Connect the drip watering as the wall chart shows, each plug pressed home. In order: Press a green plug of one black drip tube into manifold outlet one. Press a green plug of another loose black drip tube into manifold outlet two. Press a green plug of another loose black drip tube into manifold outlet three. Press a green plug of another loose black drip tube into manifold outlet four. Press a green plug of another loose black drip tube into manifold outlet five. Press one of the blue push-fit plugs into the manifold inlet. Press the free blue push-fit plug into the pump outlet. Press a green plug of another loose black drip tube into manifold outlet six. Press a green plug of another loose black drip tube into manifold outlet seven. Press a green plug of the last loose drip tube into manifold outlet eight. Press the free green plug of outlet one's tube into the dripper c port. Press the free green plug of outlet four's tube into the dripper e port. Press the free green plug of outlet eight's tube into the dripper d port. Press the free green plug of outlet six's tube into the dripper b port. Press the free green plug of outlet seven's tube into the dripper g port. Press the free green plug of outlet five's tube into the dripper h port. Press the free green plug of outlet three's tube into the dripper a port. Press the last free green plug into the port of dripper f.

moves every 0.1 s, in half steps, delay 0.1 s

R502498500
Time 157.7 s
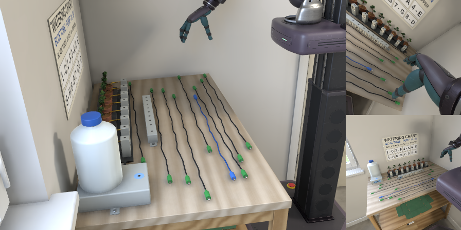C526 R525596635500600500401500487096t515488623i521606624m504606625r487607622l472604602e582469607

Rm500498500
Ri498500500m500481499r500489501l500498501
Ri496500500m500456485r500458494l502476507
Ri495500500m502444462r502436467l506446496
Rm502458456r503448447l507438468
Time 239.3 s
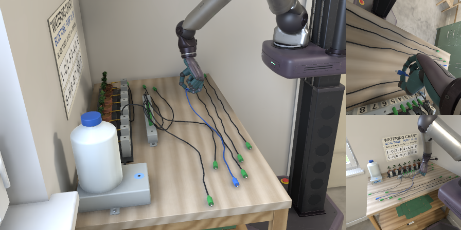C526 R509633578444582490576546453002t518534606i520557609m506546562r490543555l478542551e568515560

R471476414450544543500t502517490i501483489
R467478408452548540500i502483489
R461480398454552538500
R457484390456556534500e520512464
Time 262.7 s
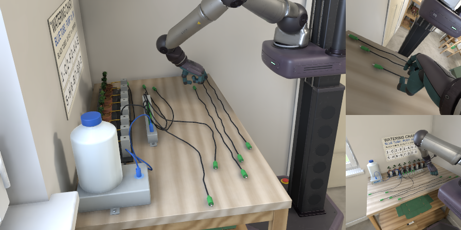C526 R520641618497596527600500509011t517529606i517566607m506543574r490540566l479539560e551547552

R495524572520488502500
R494514542
R498508520
hold
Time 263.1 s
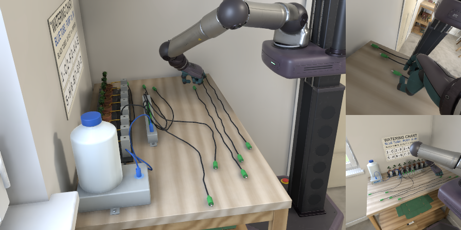C526 R519645630494593538599499516011t517529606i517566607m506543574r490540566l479539560e550555551

hold
hold
R508512512500502502500
R514524520500504502500
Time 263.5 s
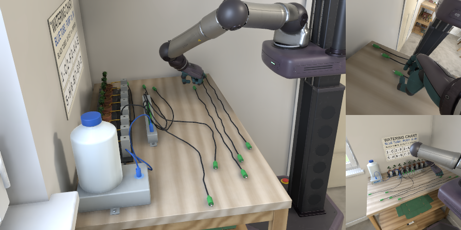C526 R519646631494592538599500516011t517529606i517566607m506543574r490540566l479539560e550555551

R516536524500506500500
R512540518498506500500t500505500i500495500
R508538512
R504532508
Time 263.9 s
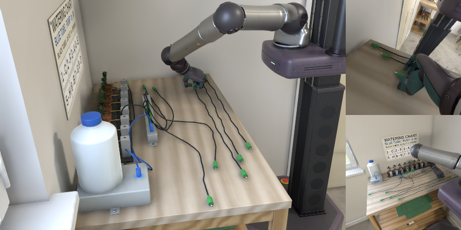C526 R522652634495592538599500513006t517532606i518562608m507543574r490540566l479539560e547559553

R502522502500500500500i500495500
R502514500t500501500
Rt500499500i500498500
R502504502t501507496i502492495m500500499r500500499l500500499
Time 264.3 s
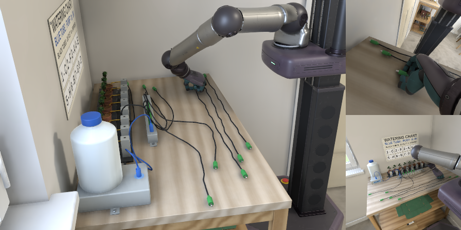C526 R522655634495592538599500513003t518533606i518559608m507543574r490540566l479539560e546561553

Rt502517490i504484489m500500497r500500497l500500497
Rt503524485i505478484l501500497
Ri505480486m500500497r500500497
Rt503524485i505478485m500500497r500500497l501501497
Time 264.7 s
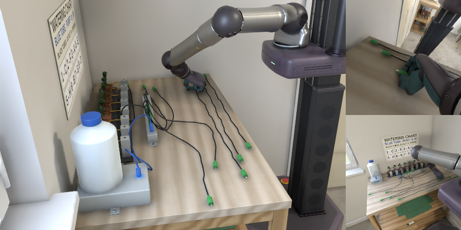C526 R522655634495592538599500513000t518535605i519557606m507543571r490540563l479539557e546561553

Rm500500497
Rm500500497r500500497
Rm500500497r500501497l500500498
hold
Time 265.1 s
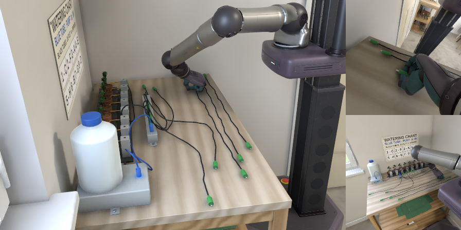C526 R522655634495592538599500513000t518536605i519558607m507543567r490541559l479540554e546561553

R502498500t503521486i505478485m500500497r500501498l500500498
R500482498t502519488i504480487r500501498l500501498
R494462494498500500500t502518489i504481488m500501498
R480432476492506500500t501514492i503485491m500501498r499501498
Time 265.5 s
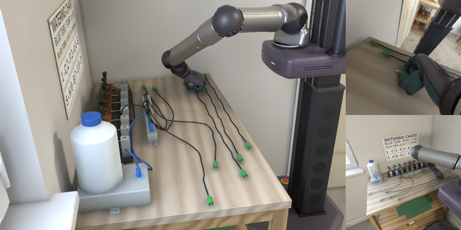C526 R521653634495593538599500513000t518536605i519558607m507544564r490542557l479540552e547559553

R464414456480512498500t501510495i502488494m500501497r499501498l500501498
R445406435462522498500t500507497i501492496
R435412421446530499500t501509496i502490495m500501499r500501499l500501499
R431428415436536501500t501511494i502489494r500501500
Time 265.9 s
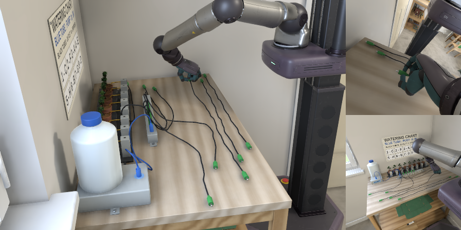C526 R513638622499598520600501501001t518535606i519557607m507545561r490543555l478542550e545547560

R429442413432540503500t501513493i502488493
R429456415432540509500t502514492i503486492m500500501
R429466415432540513500t502516491i503485491l500500501
R427478417432540517500
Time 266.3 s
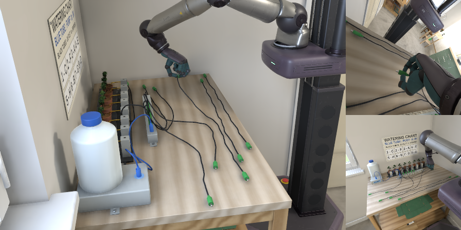C526 R500629606495598481597501477001t517535606i519557607m507545562r490543555l478542550e540539576

R425486417432540521500
R419496419432540527500t502515491
R417504421436540529500
R417512431442536529500
